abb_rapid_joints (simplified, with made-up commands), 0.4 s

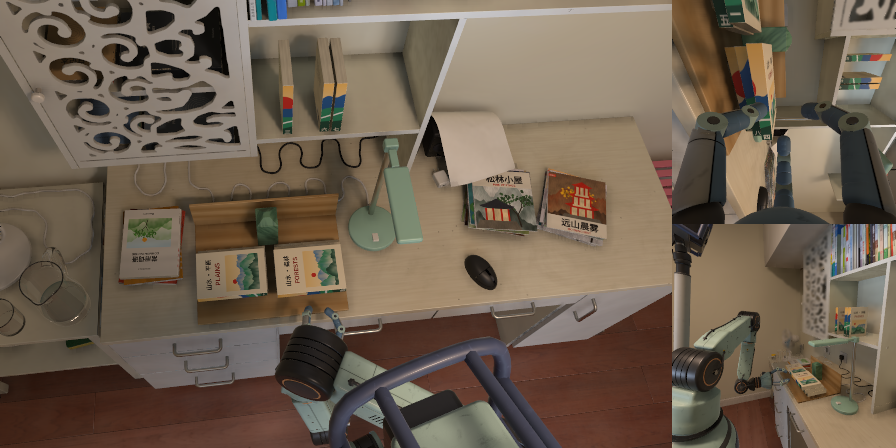R joints -47 61 130 64 -104 45, 391 168 116, 97 -25 0, -13 -51 85, 45, tips 0 -31 147, 26 16 146, -27 15 146. Torso joints 254. Base. Camera 33 375 1457, 38 -23 -90, -37 -92 8
MoveAbsJ [-47.4,61.5,130.3,64.1,-103.8,44.5], v10, fine, tool0;
g_MoveTo 45.3;
Set_thumb [0.0,-30.6,146.9];
Set_index [26.4,15.5,146.4];
Set_middle [-26.6,15.2,146.3];
Set_torso [254.3];
Set_base [0.0,0.0,0.0];

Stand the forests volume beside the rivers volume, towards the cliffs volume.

MoveAbsJ [-44.7,63.2,127.9,61.4,-104.0,30.0], v60, fine, tool0;
g_MoveTo 45.6;
Set_thumb [0.0,-31.5,146.9];
Set_index [26.4,16.1,145.7];
Set_middle [-26.8,15.2,146.2];
Set_base [0.0,0.2,0.0];
